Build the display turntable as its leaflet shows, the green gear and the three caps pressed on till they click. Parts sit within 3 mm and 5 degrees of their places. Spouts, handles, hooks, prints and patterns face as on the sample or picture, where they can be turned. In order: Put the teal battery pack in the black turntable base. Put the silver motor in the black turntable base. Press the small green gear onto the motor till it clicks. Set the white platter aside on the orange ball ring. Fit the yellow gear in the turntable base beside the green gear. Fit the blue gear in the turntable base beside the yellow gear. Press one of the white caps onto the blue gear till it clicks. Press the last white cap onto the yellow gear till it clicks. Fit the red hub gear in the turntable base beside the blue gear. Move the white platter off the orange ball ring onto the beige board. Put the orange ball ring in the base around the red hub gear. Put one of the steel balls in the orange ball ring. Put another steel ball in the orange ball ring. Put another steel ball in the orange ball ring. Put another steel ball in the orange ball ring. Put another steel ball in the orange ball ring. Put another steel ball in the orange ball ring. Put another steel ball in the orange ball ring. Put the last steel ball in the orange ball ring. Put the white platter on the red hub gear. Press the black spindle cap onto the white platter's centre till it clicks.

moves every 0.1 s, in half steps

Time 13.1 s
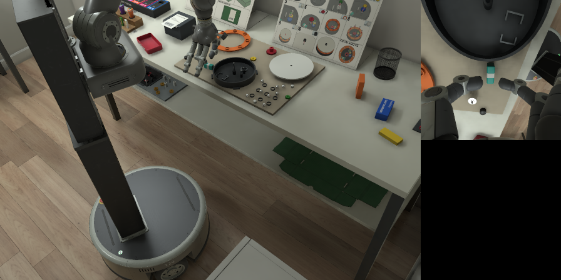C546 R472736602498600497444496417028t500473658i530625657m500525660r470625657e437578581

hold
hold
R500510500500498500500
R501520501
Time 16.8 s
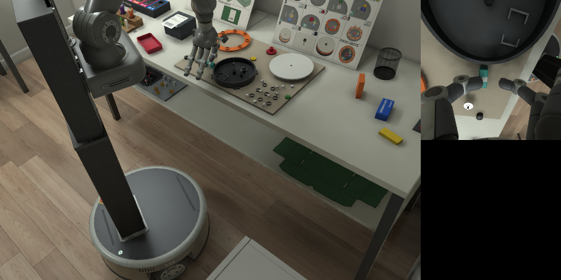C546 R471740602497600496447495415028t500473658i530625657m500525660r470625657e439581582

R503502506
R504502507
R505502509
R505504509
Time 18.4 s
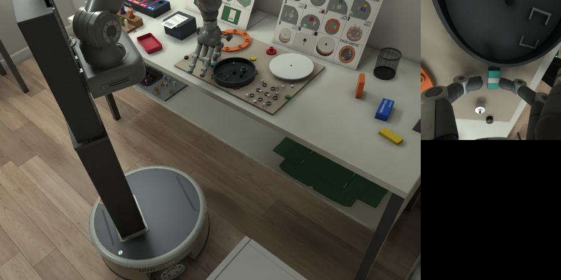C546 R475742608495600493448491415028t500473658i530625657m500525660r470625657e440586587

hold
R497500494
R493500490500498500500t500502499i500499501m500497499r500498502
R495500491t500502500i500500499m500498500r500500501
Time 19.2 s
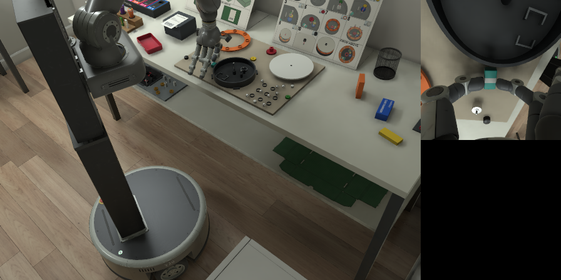C546 R474742607495600493448491415020t500476657i530623658m500520659r470622660e440586586

Rt500503501m500497502
Rt500504501m500496501
Rt500504500m500495500
Rt500500499m500498499
Rt500502498i500499500m500494496r500496503
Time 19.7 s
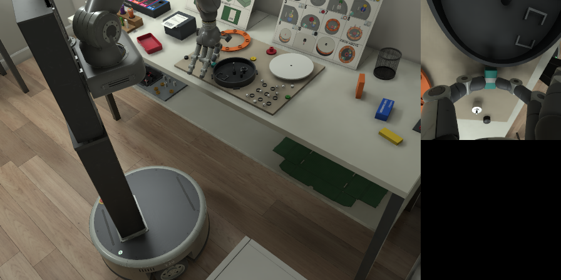C546 R474742607495600493448491415017t500478658i530623659m500518661r470625657e439586586

Rt500505497i500495504m500491495r500493506
Ri500492506m500490495r500493506
R500498500t500506497i500493505r500492506
R500494500i500495503r500492506
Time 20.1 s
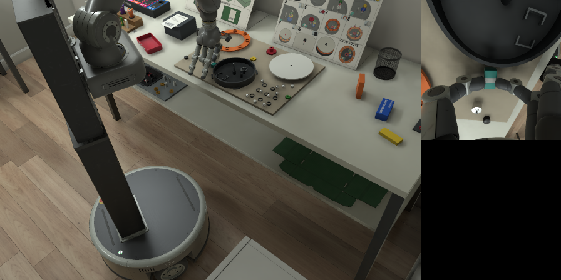C546 R474742607495600493448491415017t500478658i530610669m500518660r470617663e439586586

R500488500t500507497i500499501m500490495r500492506
R500478500i500501499r500492505
R500472500r500492505
R499474499r500492505
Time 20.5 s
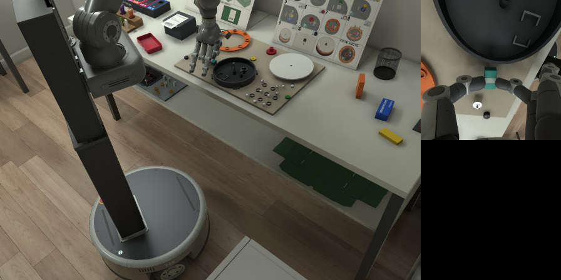C546 R474738607496600493448492415017t500478658i530605672m500518660r470607670e438583585

R499480499r500492505
R500490500
hold
hold
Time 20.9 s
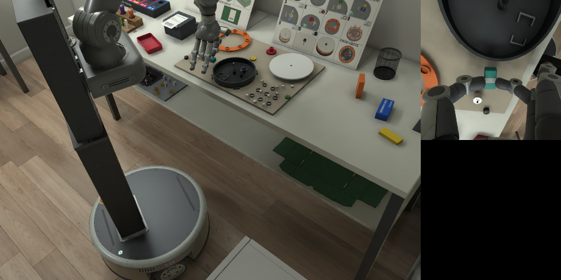C546 R474735607495600493448491415017t500478658i530603674m500518660r470600675e436581584

hold
R501488499
R502476496
R508466482500504500500
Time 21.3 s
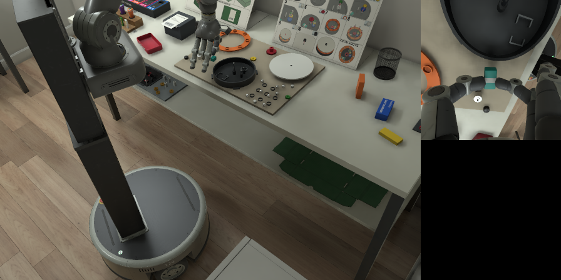C546 R474734607496600493448491415017t500478658i530603674m500518660r470599675e435579583

R516464465499508501500
R528480443497512503500e519484468
R537506426497518503500e536500471
R540532423497520503500e547518480
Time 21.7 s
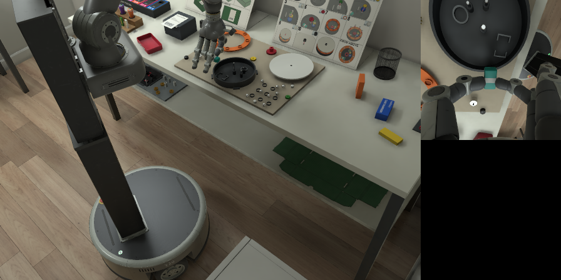C546 R479729597494599492442490419017t500478658i530603674m500518660r470599675e439576577

R536544427497516503500e550528486
R525536448497512500500e540524490
R515524469499508499500e524514494
R506510486e510508499
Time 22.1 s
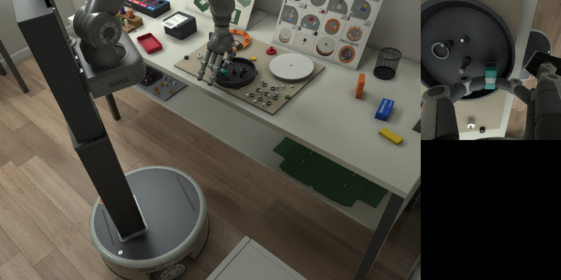C546 R486737583492599491433488427017t500478658i530603674m500518660r470599675e448581574

R502502496
hold
hold
R501500501501500513500
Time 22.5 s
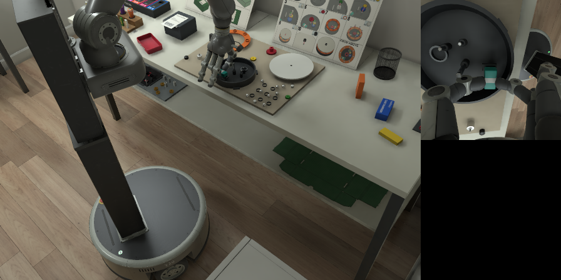C546 R486737582491599491433487427017t500478658i530603674m500518660r470599675e448581574

R503500503502500523500
R504504502502500517500
R501506499
R500504500
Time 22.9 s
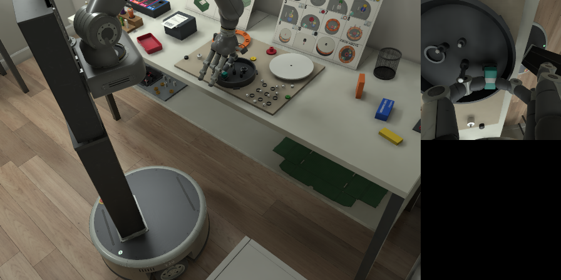C546 R486738583481598492435481427017t500478658i530603674m500518660r470599675e453584572

R503504500
R503506500500500494500
R497508500499500487500
R496510501498500486500
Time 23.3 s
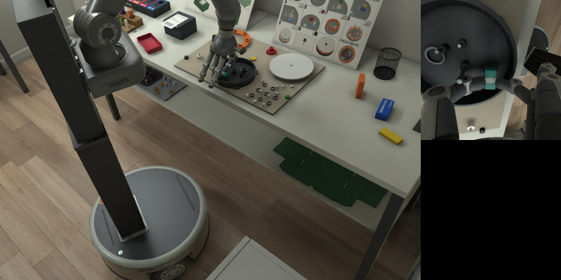C546 R487739583485599492434484427017t500478658i530603674m500518660r470599675e452584573

R496510501498500486500
R497506500
R500502500500500497500
hold
hold
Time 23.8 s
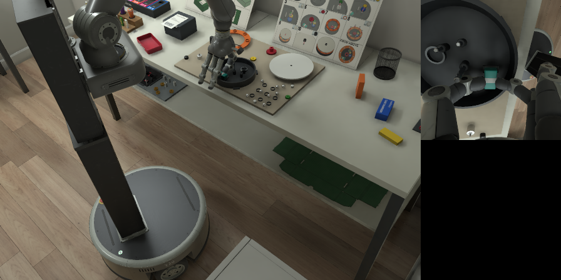C546 R486741583492599491433488427017t500478658i530603674m500518660r470599675e450584575

hold
Rt500503498i500503498m500494497
Rt500501500i500501500m500499500
Rt500498500m500502500
Rt500497500m500503500
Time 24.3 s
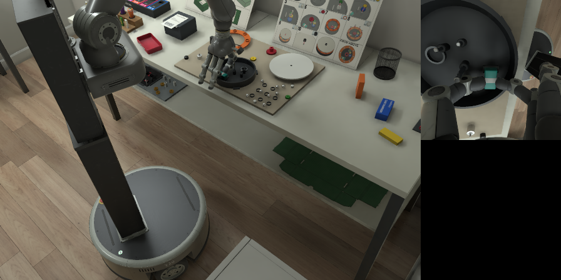C546 R486741583492599491433488427017t500478658i530602674m500518660r470599675e450584576

Rt500496500
Rt500498500m500504500r500502499
Ri500503498m500504501r500505497
Rm500504501
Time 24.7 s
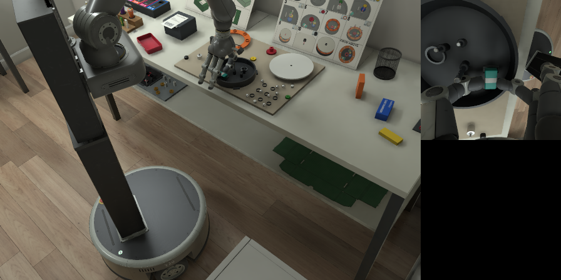C546 R486741583492599491433488427022t500475658i530604673m500520659r470602673e450584576

R499496499i500502499r500503498
R497488500m500504501
R494478508501498499500m500503501
R488470519501494499500i500509494m500499500r500510494
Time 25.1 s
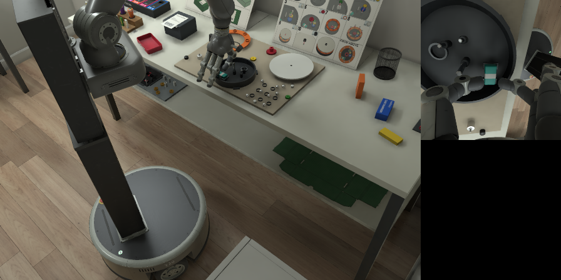C546 R485737584492599491434488426026t500475658i530606672m500524660r470604672e448582575

R475472538501486499500i500508494r500515490
R463482557503480497500t500501500i500514489r500514490
R454492574503474497500i500510492r500509492
R448498585503470497500r500508493
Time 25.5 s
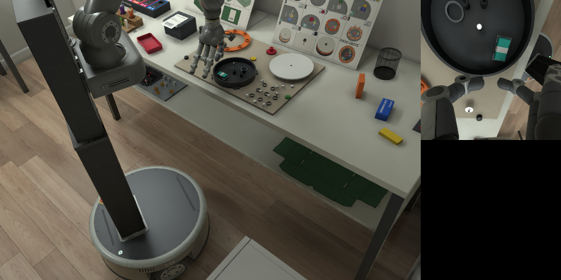C546 R477734598495600492447491416023t500476658i530615665m500522660r470619662e440578579

R444500589506468497500e464500529
R441502589506468497500i500505496e467502526
R448504582504470499500i500505496
R456508572504476499500i500505496r500501499
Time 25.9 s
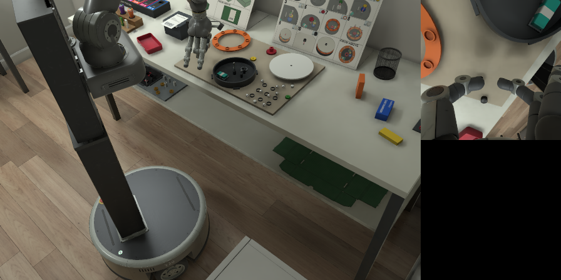C546 R465735616499600495468494405023t500476658i530619662m500522660r470624658e432579585

R466508554504482499500i500505496
R478506532503488500500i500505496
R490504515503494500500
R497502506
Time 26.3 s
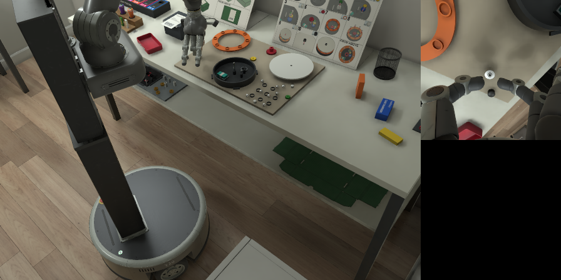C546 R461736623499600496475496403023t500476658i530623658m500522660r470624657e429581589

hold
hold
hold
R501510499
R501520499
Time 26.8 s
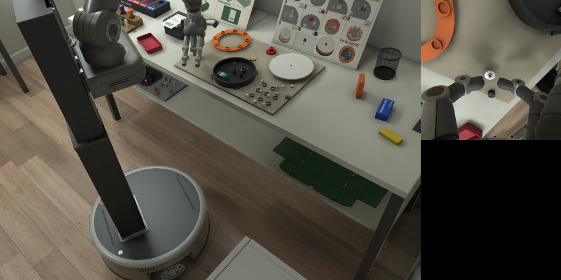C546 R461737623499600497475497403023t500476658i530625657m500522660r470624657e429581589

R501524499
R499522499
R499516499
R500510500
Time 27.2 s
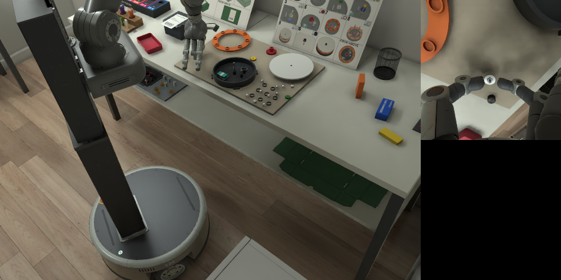C546 R461741623499600497475497403023t500476658i530625657m500522660r470624657e430585591

hold
hold
hold
Rt500504500m500496500
Rt500505500m500495500
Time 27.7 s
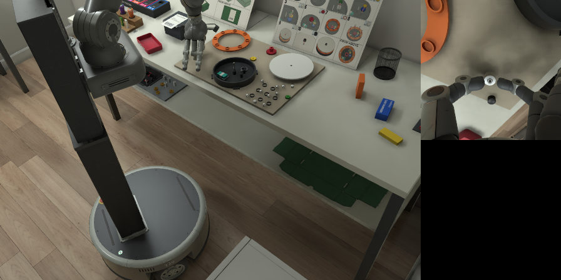C546 R461742623499600497475497403020t500477658i530625657m500520660r470624657e431585591

Rm500495500
Rt500504500m500495500
Rt500499499m500499499
Rt500501498i500498502m500495497r500498502
Rt500503497i500494505m500492495r500493506
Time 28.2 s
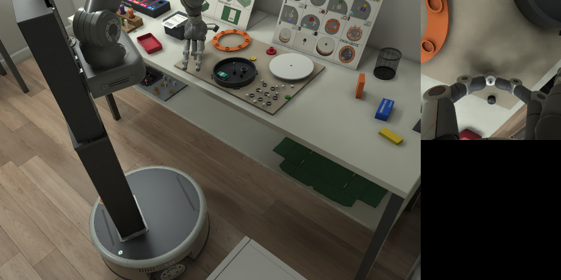C546 R461742623499600497475497403016t500479658i530624658m500517660r470624658e431585591

Rt500505497i500493506m500491495
R500498500i500493506r500492506
R500492500500498500500t500506497i500492506m500490496r500492506
R504482499i500492506r500492506
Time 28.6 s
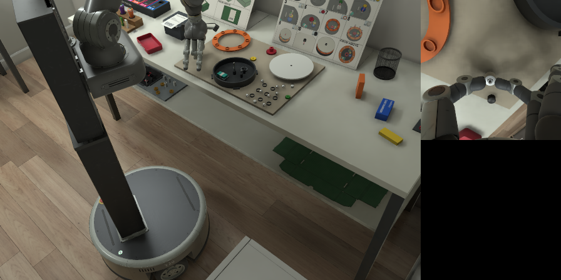C546 R461741623499600497476497403015t500479658i530615665m500517660r470614665e430585591

R514464492500492500500i500492506r500492505
R526448484500484500500t500507497i500492505r500492505
R545434471500474500500r500492505
R560430462500464500500i500497502r500492505e526458437
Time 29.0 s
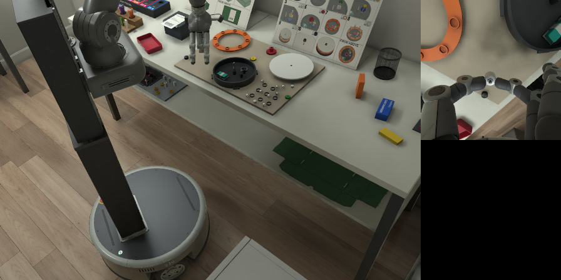C546 R468729618500600497491497400015t500479658i530605671m500517661r470605671e431577584

R575438454499456501500i500496502m500490495r500492505
R585452447499452501500
R588472447500450500500
R585492447500450500500i500497501
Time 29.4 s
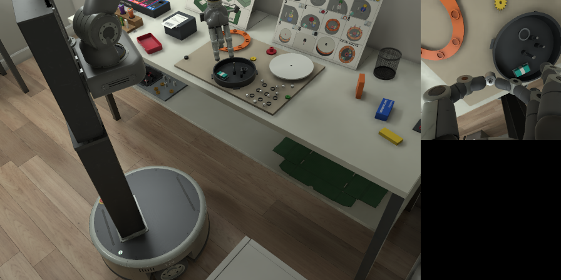C546 R484720609501600497524497403015t500479658i530602673m500517661r470598675e440572570

R585512447500450500500i500496502
R585528447500450500500
R578546451500456500500i500496502
R568556458500462500500
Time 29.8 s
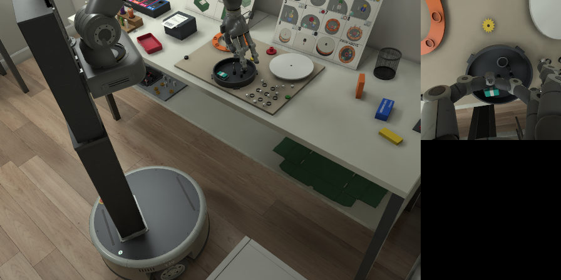C546 R504728596501600497560497420015t500479658i530598675m500517661r470598676e454578563

R549554470500470500500
R533546480500480497500
R516532491500490497500i500498500
R504520496
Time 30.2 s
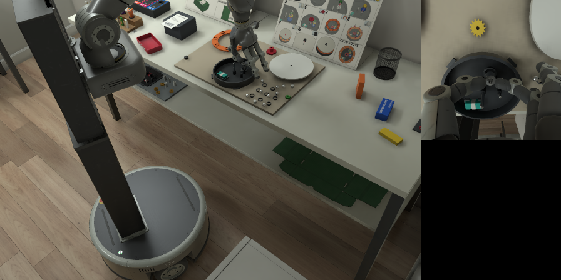C546 R511737592502600497570497429015t500479658i530595676m500517661r470598676e462586561

hold
hold
hold
hold
R501504504487500512500e514524509
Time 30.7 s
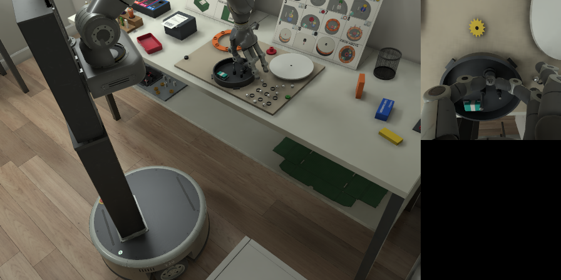C546 R511737592503600497570496429015t500479658i530595676m500517661r470598676e463587561

R503506506478500523500
R504508504484500518500
R501506501
R500502500
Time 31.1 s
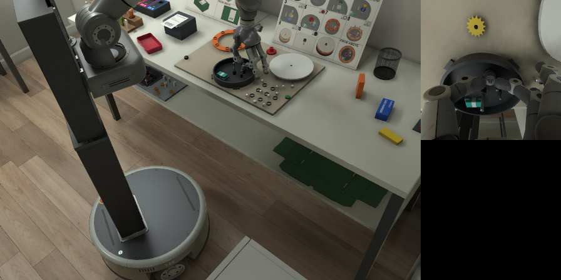C546 R511739593491599487571497429015t500479658i530595676m500517661r470598676e466594564

R501502501501500499500
R501504501506500494500
R499506499512500489500
R496506496515500483500
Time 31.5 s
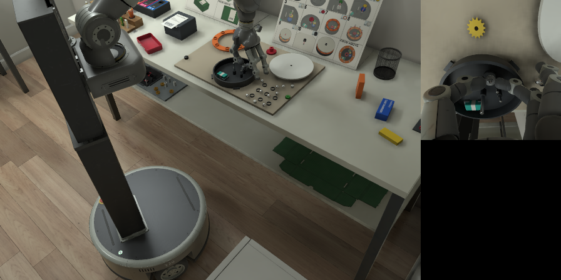C546 R511739593494599490571497429015t500479658i530595676m500517661r470598676e466592563

R496506496513500485500
R497504497509500492500
hold
hold
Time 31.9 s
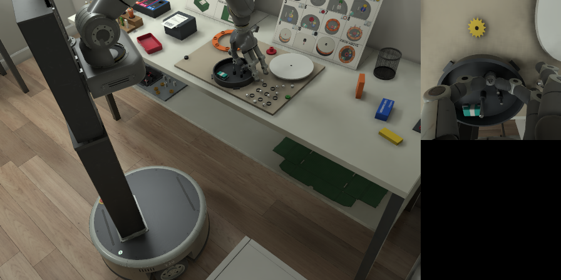C546 R511740593503600498570497429015t500479658i530595676m500517661r470598676e465589561

hold
Rt500503498m500495497
Rt500499500m500499500
Rt500498500m500502500
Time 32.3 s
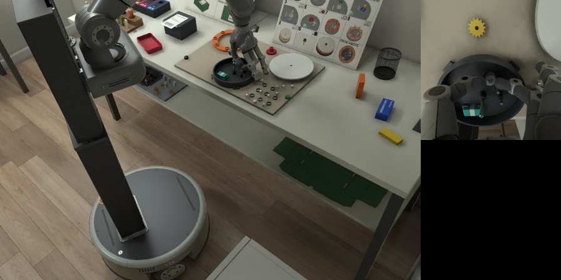C546 R511740593502600498570497429015t500479658i530595676m500517661r470598676e465589561

Rt500497500m500503500
Rt500497500m500504500
Rt500498500i500513493r500512493
Ri500517491r500515491
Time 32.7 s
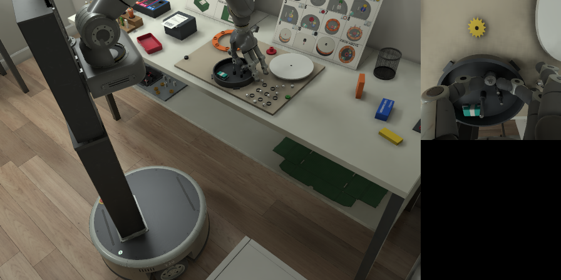C546 R511740593502600498570497429021t500476658i530595676m500520661r470598675e465589561

Ri500521488r500516490
R500496500t500501500i500514491r500513490
R500488500i500512491r500511491
R506476492i500509493r500509492
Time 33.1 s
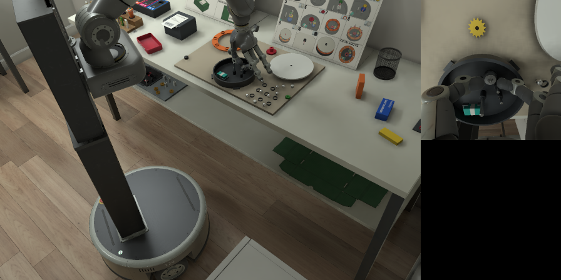C546 R511739593502600498570497429022t500476658i530618663m500521661r470618663e464589561

R516464479500502500500r500507494
R531462463500506500500r500504497
R545470443500508500500i500501499
R560484427500510500500
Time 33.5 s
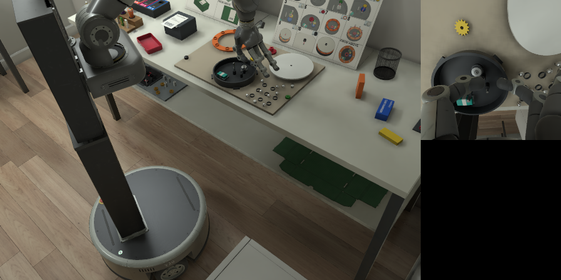C546 R517732585503600498568496426021t500477658i530624658m500521661r470625656e464584554

R569496415500512500500
R572500410499512499500
R572500410499512499500
R572502410499512499500
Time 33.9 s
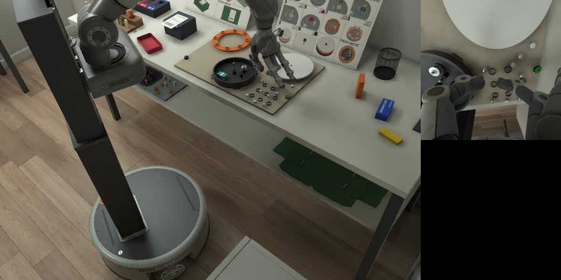C546 R533731565503600497561496421021t500477658i530625657m500521661r470625657e470588544

R572508410499512499500e532532450
R567518417500512500500
R557530429500510500500
R542530449499506499500
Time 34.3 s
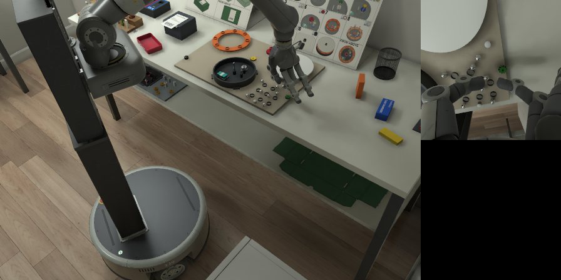C546 R547735547502600496554496416021t500477658i530625657m500521661r470625657e478596534

R526522467499504499500
R513512482
hold
R501500499
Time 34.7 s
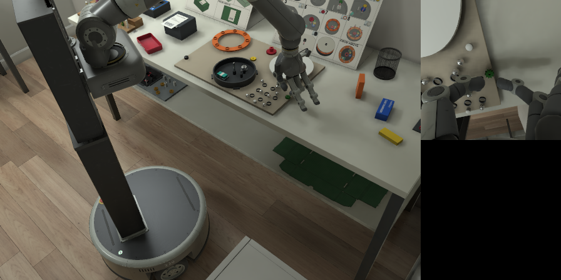C546 R551739542502600496552495415021t500477658i530625657m500521661r470625657e480600532

hold
hold
R499510501
R500520503
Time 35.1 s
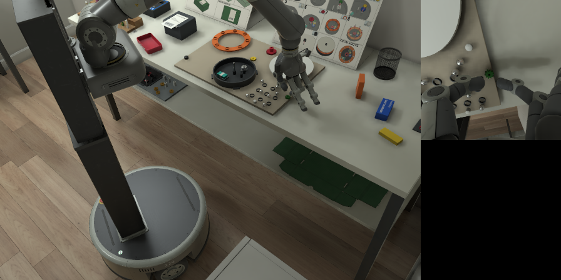C546 R551739543503600496552495415021t500477658i530625657m500521661r470625657e480601533

R500524503
R500522500
R499516499
R500510500
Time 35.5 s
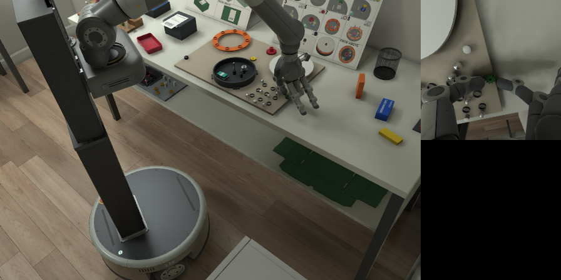C546 R551744543502600496552495415021t500477658i530625657m500521661r470625657e482604533

R501504501
hold
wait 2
Rt500505500m500494500
hold
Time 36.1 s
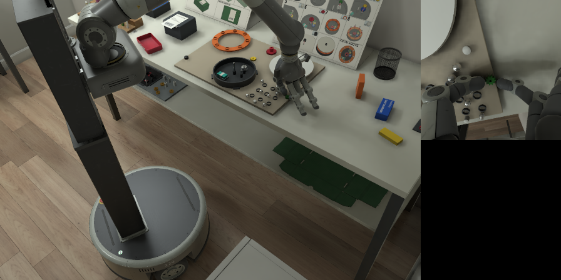C546 R551745543503600496552495415020t500478658i530625657m500520661r470625657e482605533

Rt500505500
Rt500504500m500494499
Rt500503500m500494499
Rt500499499m500499499
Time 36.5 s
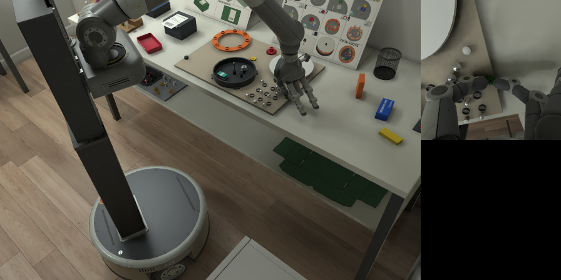C546 R551745543503600496552495415010t500482659i530625657m500515661r470625657e482604533

Rt500501498i500498502m500496497r500499501
Rt500503497i500493506m500492495r500495504
Rt500505497m500491495r500491508
Ri500492506
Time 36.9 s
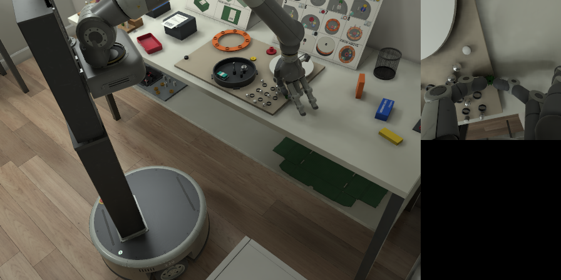C546 R551745543503600496552495415010t500481658i530621660m500514660r470622660e482605533

R500496500t500506497i500492506m500490496r500492506
R500488500i500492506r500492506
R493474507i500492505r500492506
R483458519500498500500i500492505r500492505
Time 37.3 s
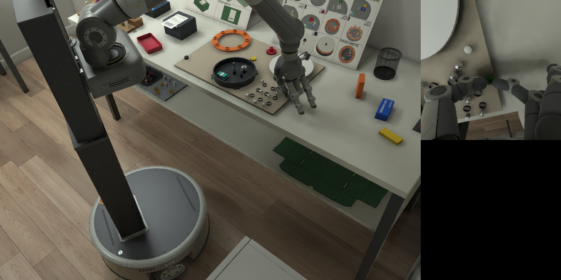C546 R551743543503600496552495415009t500481658i530612667m500513661r470612667e481602533

R469448537500494500500t500507496i500492505r500496503
R455448557500488500500i500492505m500491494
R442460572500486500500i500492504r500498501
R431476585500486503500i500495502r500500499e469460535
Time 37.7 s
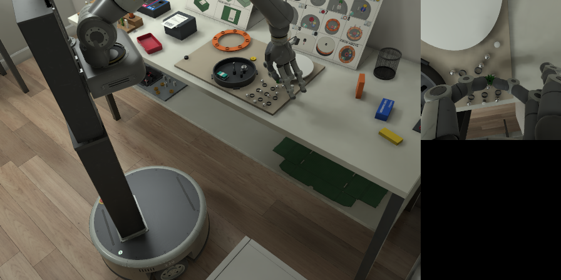C546 R543732553504600496557495418009t500481658i530602673m500513661r470608671e473590539

R428490590500484503500
R428498590501482501500i500496502
R428502590501484501500
R427502589500484503500
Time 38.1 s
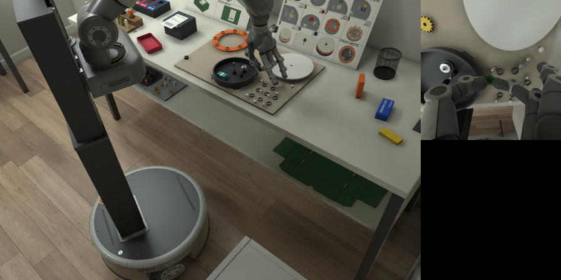C546 R525730575503600497568496427009t500481658i530596676m500514660r470602674e467585548

R434508582500484503500
R443518571501488501500
R458522551501490501500
R472520532500494500500
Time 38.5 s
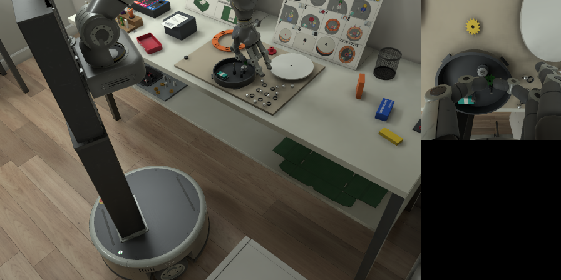C546 R513733590503600497575496434009t500481658i530595677m500514660r470602674e463585558

R487512518500496500500
R496504507
hold
hold
